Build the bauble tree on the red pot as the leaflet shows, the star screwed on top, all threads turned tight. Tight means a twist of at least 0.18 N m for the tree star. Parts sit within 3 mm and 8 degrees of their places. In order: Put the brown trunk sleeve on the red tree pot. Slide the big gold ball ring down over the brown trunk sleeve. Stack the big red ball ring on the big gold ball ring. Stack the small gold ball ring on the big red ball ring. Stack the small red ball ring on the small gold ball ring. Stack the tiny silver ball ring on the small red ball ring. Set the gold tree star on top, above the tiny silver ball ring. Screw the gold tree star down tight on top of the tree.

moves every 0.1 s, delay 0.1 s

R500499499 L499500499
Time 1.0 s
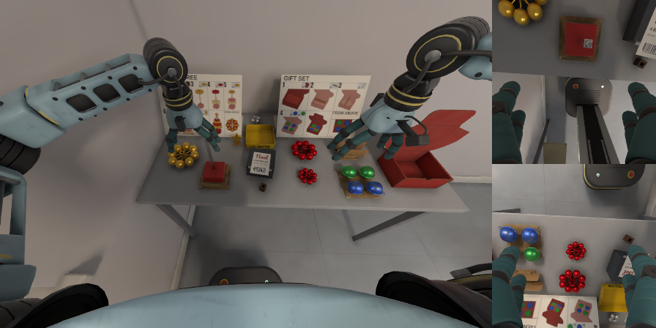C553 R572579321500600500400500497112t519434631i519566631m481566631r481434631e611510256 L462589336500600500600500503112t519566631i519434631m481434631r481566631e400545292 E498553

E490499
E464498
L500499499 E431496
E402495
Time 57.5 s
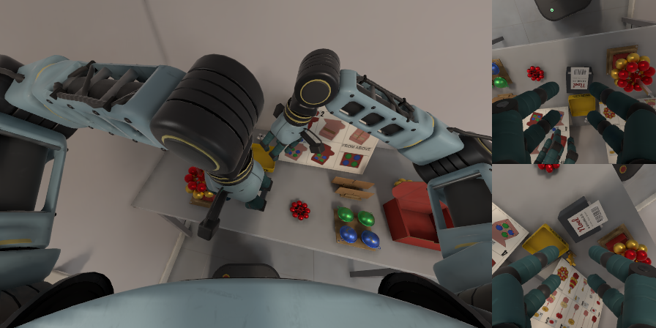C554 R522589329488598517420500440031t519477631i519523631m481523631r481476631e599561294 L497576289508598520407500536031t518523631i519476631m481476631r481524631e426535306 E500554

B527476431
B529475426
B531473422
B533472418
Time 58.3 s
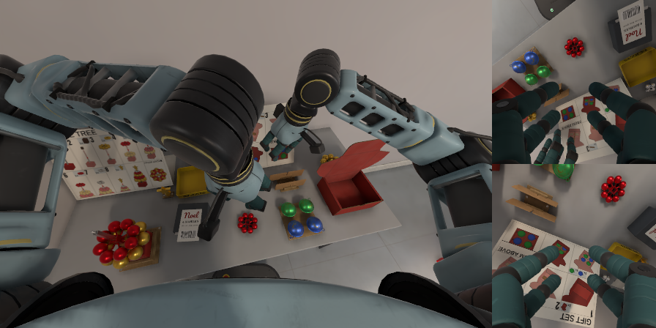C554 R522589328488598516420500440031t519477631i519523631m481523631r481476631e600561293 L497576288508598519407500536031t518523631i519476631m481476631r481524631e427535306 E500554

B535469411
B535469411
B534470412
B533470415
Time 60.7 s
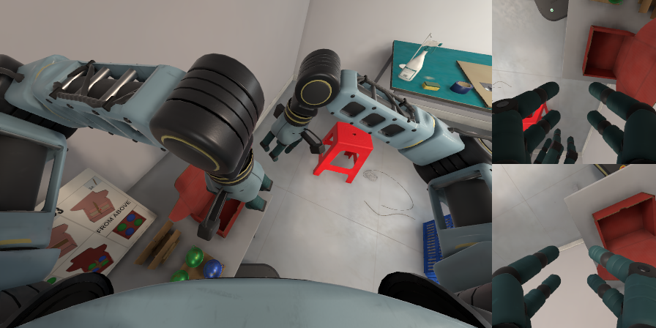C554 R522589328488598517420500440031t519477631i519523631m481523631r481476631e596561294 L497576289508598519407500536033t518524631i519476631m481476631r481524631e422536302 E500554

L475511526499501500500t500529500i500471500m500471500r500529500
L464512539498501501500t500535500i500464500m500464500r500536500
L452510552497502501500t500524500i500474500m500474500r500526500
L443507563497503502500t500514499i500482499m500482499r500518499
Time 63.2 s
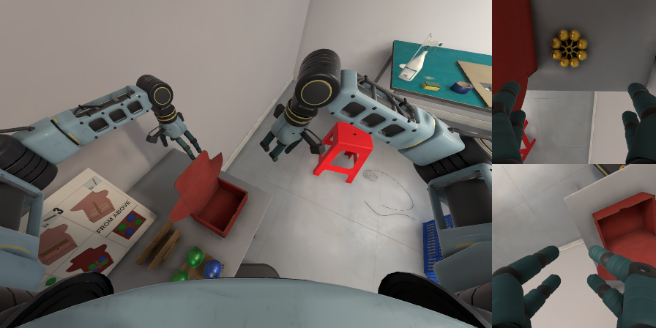C554 R522589328488598517420500440031t519477631i519523631m481523631r481476631e597561294 L440616354500600500412500548112t518566631i519434631m481434631r481566631e397559290 E500554

L487528494500497500500
L476538493500494500500
L463548493500489500500
L455555492500485500500
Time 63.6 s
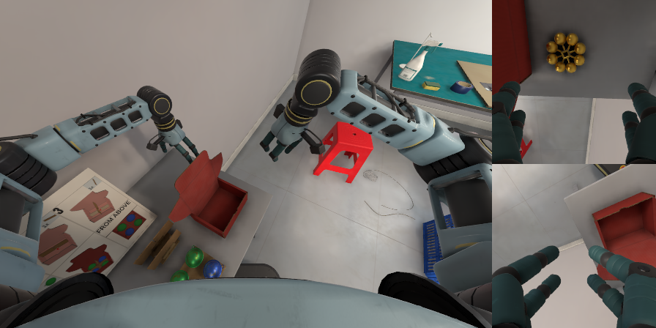C554 R522589328488598517420500440031t519477631i519523631m481523631r481476631e596561294 L432628352500600500409500541112t518566631i519434631m481434631r481566631e394562287 E500554

L459561489501483500500
L472563486501483500500
L494558483501484501500
L515551482500485501500e507518499
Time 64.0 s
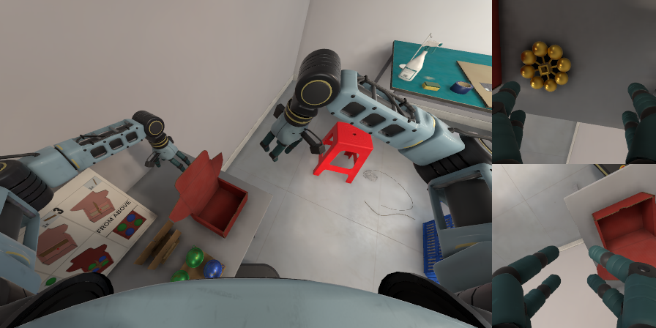C554 R522589328488598517420500440031t519477631i519523631m481523631r481476631e597561294 L424645349500600500404500526112t518566631i519434631m481434631r481566631e392569283 E500554

L533541482501487501500e513516507
L542534484501489500500
L537529487501492500500
L527525491
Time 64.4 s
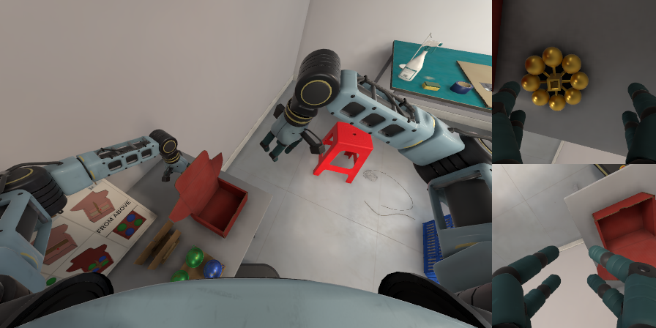C554 R522589328488598517420500440031t519477631i519523631m481523631r481476631e596561294 L434657344500600500401500514112t518566631i519434631m481434631r481566631e396574284 E500554

L515517495
hold
hold
hold
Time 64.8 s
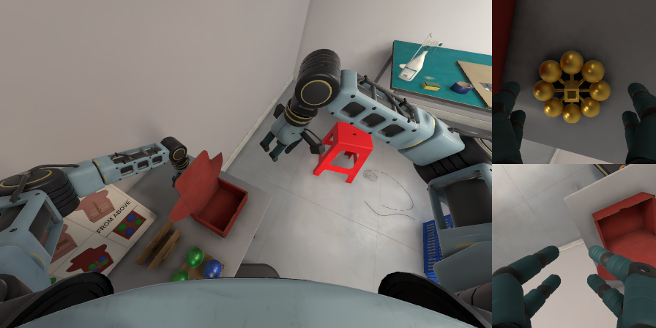C554 R522589328488598517420500440031t519477631i519523631m481523631r481476631e597561294 L438662343500600500401500512112t518566631i519434631m481434631r481566631e398576285 E500554

hold
L502506499t500494500i500507500m500506500r500494500
L502513499499499499500t500487500i500513500m500512500r500487500
L503519499t500487500
L502521499t500488500i500512500m500511500r500488500
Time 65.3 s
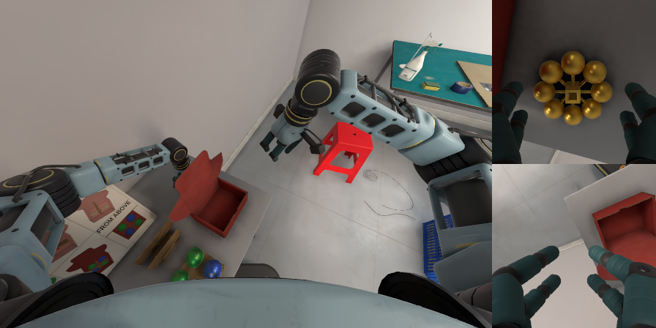C554 R522589328488598517420500440031t519477631i519523631m481523631r481476631e597561294 L438665343500600499401500511094t518555631i519444631m481443632r481556631e399578286 E500554

L502518499500500500500t500495500i500505500m500509500r500496500
L500513499t500496500i500505500m500504500r500495500
L500508498m500504500
Lt500491501i500513501m500511501r500487501
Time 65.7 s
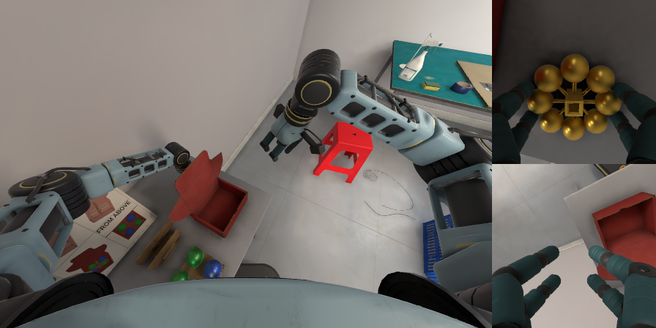C554 R522589328488598517420500440031t519477631i519523631m481523631r481476631e597561294 L439670343500600499401500511084t518550631i519450631m481450631r481552631e401580286 E500554

Lt500482500i500526500m500525500r500474500
Lt500479499i500532498m500531498r500468498
Lt500483499i500525498m500525499r500474499
Lt499486500i500521499m500520499r500480499
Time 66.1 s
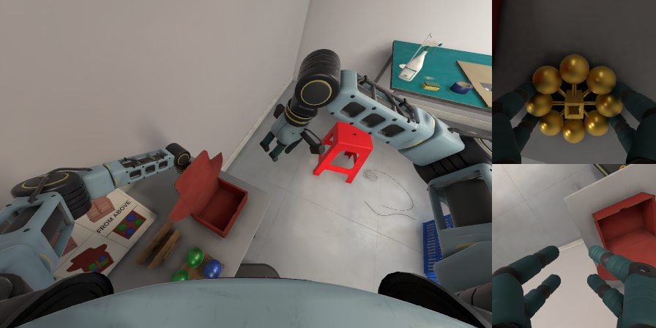C554 R522589328488598517420500440031t519477631i519523631m481523631r481476631e596561294 L439670344500600499401500511079t519547631i519452631m481452631r481548631e401580286 E500554

Lt499490500i500515500m500514500r500487500
L500501499t499492500i500511500m500510500r500491500
L500498499t499494500i500508500m500507500r500494500
L500495499t499495500i500506500m500505500r500496500
L500487499t499496500i500505500m500504500r500497500
L499477499t499497500i500504500m500503500r500498500
L496465499m500502500
L490455500500501500500i500503500r500499500
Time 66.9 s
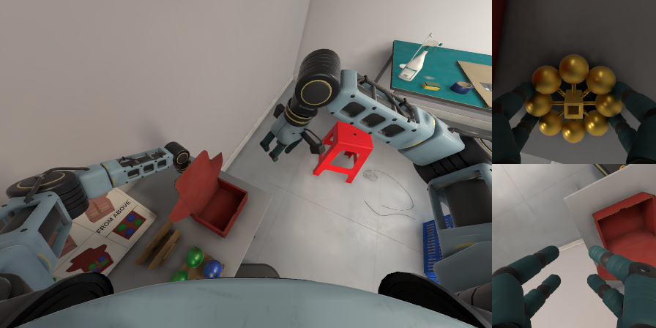C554 R522589328488598517420500440031t519477631i519523631m481523631r481476631e597561294 L439666343500600500401500511080t519547631i519451631m481451631r481548631e399578285 E500554

L480444502500503500500t499498500
L469436503500505500500i500503500m500502500e475469489
L461429506500507500500
L458424509500508500500i500502500m500501500
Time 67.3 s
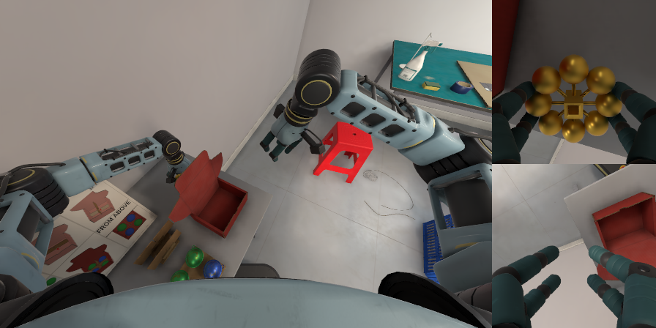C554 R522589328488598517420500440031t519477631i519523631m481523631r481476631e597561294 L431647344500600500401500515080t519548630i519451631m481450631r481548631e391569282 E500554

L463420513499508500500r500499500
L471418518499509500500
L486416523499509500500
L499417528500509500500
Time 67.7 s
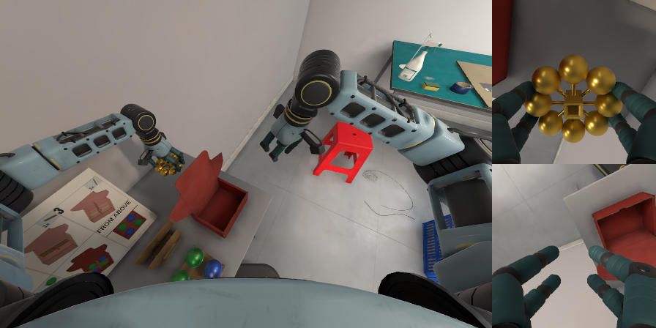C554 R522589328488598517420500440031t519477631i519523631m481523631r481476631e597561294 L421623350501600500403501524080t519547630i519451631m481450631r481548631e388561280 E500554

L514421531500508501500e524474530
L524428531500507501500e531475534
L528441529500506501500e534476534
L528455524
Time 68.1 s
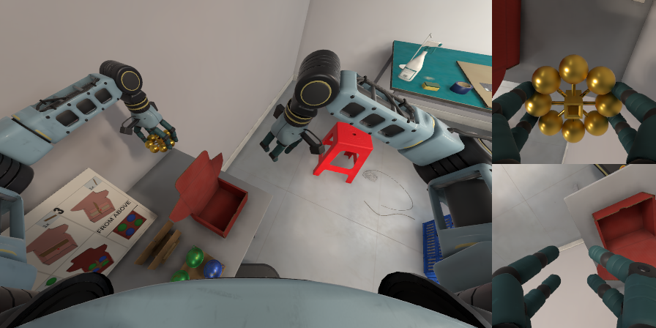C554 R522590328488598517420500440031t519477631i519523631m481523631r481476631e597561294 L425603358500600500405500531080t519547630i519451631m481450631r481548631e395553289 E500554

L523473518
L517489512
L510498507
hold
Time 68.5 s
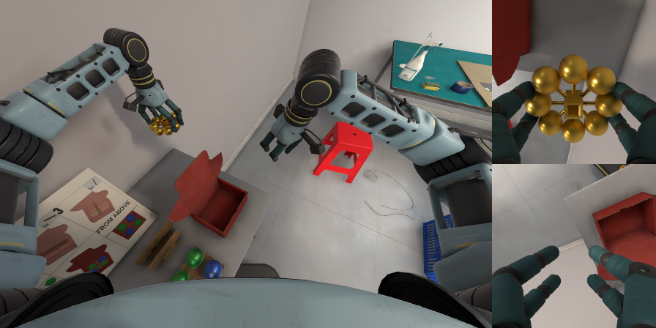C554 R522589328488598517420500440031t519477631i519523631m481523631r481476631e596561294 L431594364500600500406500534080t519547630i519451631m481450631r481548631e402550294 E500554

hold
hold
hold
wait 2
B499500504
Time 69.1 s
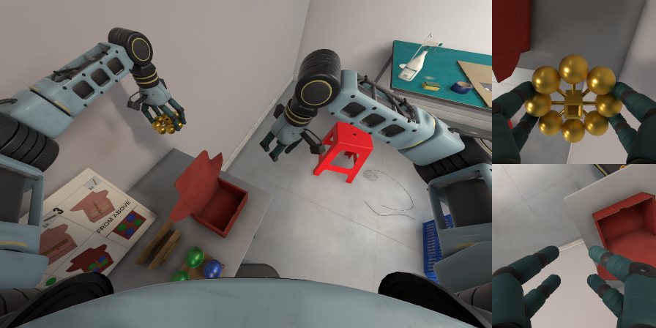C554 R522589328488598517420500440031t519477631i519523631m481523631r481476631e597561294 L432594365500600500406500534080t519547630i519451631m481450631r481548631e402550295 E500554

B497501510
B494501518
B492501525
B489502533
